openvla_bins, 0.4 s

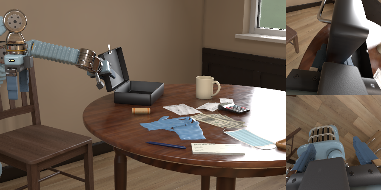R -393 -11 1448, -1 97 24, -7 24 -97, 94. L -150 -84 2002, 34 25 90, 94 -18 -30, 34. Camera 508, 1 -97 -24

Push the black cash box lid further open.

128 128 128 128 128 128 255 122 126 136 128 143 132 1
